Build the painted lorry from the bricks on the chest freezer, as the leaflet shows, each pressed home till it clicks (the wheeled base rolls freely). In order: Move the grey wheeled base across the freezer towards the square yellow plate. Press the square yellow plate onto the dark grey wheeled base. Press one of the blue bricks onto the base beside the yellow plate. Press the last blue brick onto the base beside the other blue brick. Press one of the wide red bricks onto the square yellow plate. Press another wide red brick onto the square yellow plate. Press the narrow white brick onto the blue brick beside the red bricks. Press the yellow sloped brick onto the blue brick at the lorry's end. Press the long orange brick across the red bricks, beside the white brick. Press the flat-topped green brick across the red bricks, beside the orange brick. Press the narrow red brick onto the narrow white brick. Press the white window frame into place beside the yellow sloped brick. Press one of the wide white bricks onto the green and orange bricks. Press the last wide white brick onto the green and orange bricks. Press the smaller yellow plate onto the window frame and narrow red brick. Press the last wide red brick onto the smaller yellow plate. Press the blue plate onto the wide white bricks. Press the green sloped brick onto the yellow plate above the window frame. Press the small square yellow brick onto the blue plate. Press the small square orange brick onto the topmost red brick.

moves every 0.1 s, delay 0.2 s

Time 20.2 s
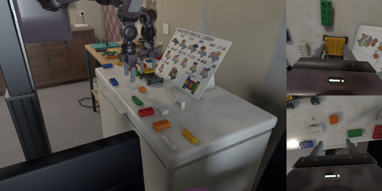C528 R483598483500600500540500409077e501489425 L508607531500600500590500543062e447510562

L498503500
hold
L499501500
hold
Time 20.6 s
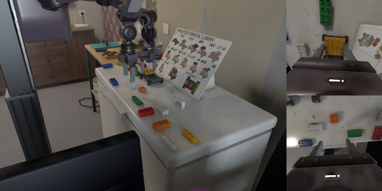C528 R483598483500600501543500410077e501489424 L508608531500600500590500543062e447511561

hold
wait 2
R498500501 L498501501
R498500502 L497501502
R498500502
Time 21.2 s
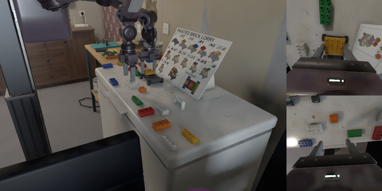C528 R483598483500600501542501409077e501489424 L508609531500600500590500543062e447511561

hold
L499500501
hold
hold
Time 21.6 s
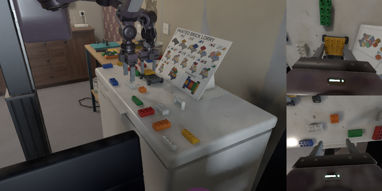C528 R483598484500600501542501409077e501489424 L508609531500600500590500543062e447511561

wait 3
L499501500
L500502501
hold
L498502500
L498502500
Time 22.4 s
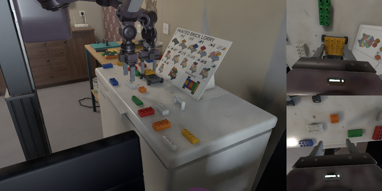C528 R483598484500600501542501409077e501489424 L508609532500600500590500543062e447511561

L498502500
L499503500
L499503500
L498505501
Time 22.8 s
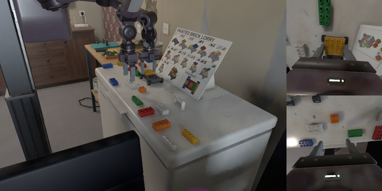C528 R483598484500600501542501409077e501489424 L508610531500600500590500543062e447512561

L498508501
hold
hold
hold
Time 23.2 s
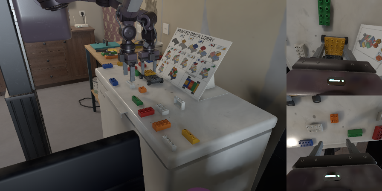C528 R483598483500600501542501409077e501489424 L508610531500600500590500543062e447512560

hold
hold
L498505501
L498502501500499501510
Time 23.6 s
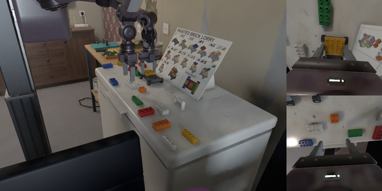C528 R483598483500600501542501409077e501489425 L508610531500600500590500543062e447512560

hold
L498502500500500500500
hold
hold
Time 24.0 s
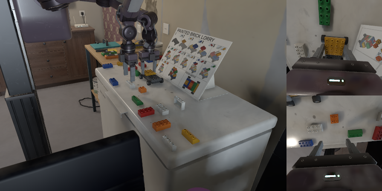C528 R483598484500600501542501409077e501489424 L508610531500600500590500543066e447512560

hold
L498499500
L498496500
L499492501
L499492501
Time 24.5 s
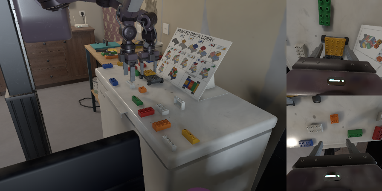C528 R483598484500600501542501409077e501489424 L508610531500600500590500543072e447512560

L498494501
L498497501
hold
L499500500
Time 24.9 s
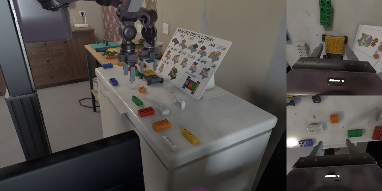C528 R483598484500600501542501409077e501489424 L508607531500600500590500543072e447510561

L499500500500500500465
hold
hold
hold
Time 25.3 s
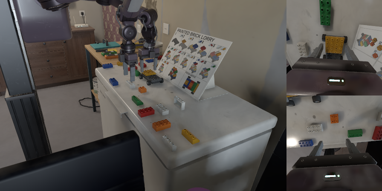C528 R483598484500600501542501409077e501489424 L508607532499600500590500543072e447510561

hold
hold
hold
hold
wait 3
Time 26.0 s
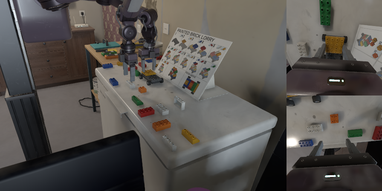C528 R483598484500600501542501409077e501489424 L508607531499600500590500543056e447510561

hold
L498502500
L498503500
L498505501
L499507501
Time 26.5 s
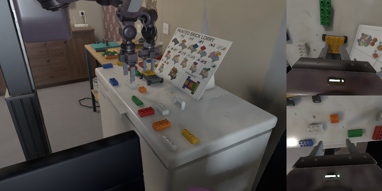C528 R483598484500600501542501409077e501489424 L508607531499600500590500543037e447510561

L499509501
L498512501
L498514501500500500500
L498517502
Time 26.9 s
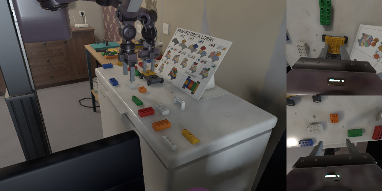C528 R483598483500600501542501409077e501489424 L508608531500600500590500543037e447511561

L498518502
L498520503
L497521503
hold
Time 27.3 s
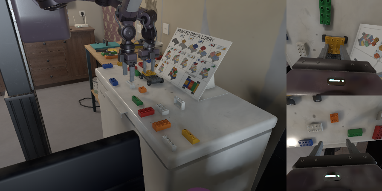C528 R482598483500600501542501409077e501489425 L508608531500600500590500543037e447511560

L497522504
L497523503
hold
hold
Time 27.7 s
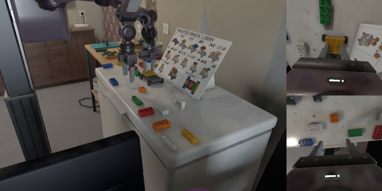C528 R482598483500600501542501409077e501489425 L508608531500600499590500543037e447512560

hold
L497514504
L497508504
L497503503
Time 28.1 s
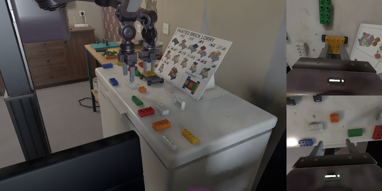C528 R482598483500600501542501409077e501489425 L509609531500600500590500543037e447512559

L498499502
L498497501
L497495500
hold
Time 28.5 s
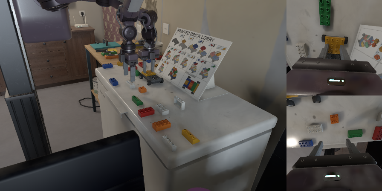C528 R483598484500600500542501409077e501489424 L508608532500600500590500543037e447511561

L498499500
hold
hold
hold
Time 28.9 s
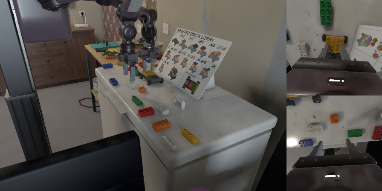C528 R483598484500600501542501409077e501489424 L508607531500600500590500543037e447511562

hold
L498498500
L497495501
R497503502 L492492506
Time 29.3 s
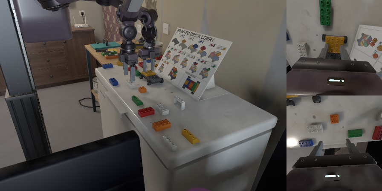C528 R483598484500600501542501409077e501489424 L508607532500600500590500543037e447511561

R495506505 L485492511500500500539
R489512514 L472495520e483489531
R483517523 L461499529
R475518534 L452500537
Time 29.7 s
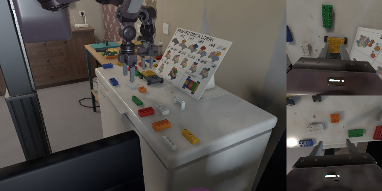C528 R482599484500600501542501409077e501489426 L506604533500600500590500543037e444509566

R469516542 L447501540
R466512545e491512555 L445501541
R467508543 L445501540
R473508535 L445501540e448493534
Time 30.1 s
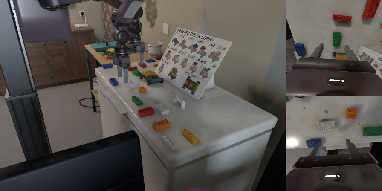C528 R474605496500600500542500409077e501497444 L489603546500600500590500543072e429506586

R480509525500500500500 L446502539e445493528
R489507514 L447506538e444497522
R495505506 L450510536e444499516
L458514531
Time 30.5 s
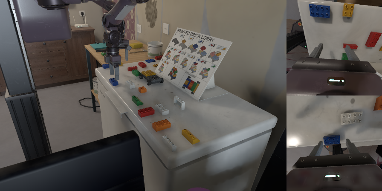C528 R460609514500600500542500409077e495501463 L462603567500600500590500543076e405503602

L467517524500501500500
L479514514
L490508506
L497503502
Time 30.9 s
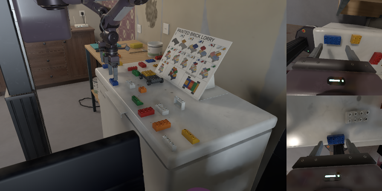C528 R459610516500600500542500409077e494503465 L445608579500600500590500543076e384505607

hold
hold
R499501499
hold
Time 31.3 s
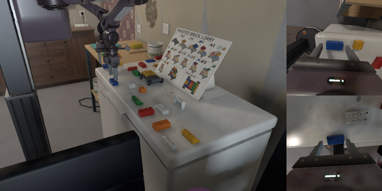C528 R459611516500600500542500409077e494502464 L440611582500600500591500542076e381505607

hold
R500501498
R500501497 L501501497
hold
hold
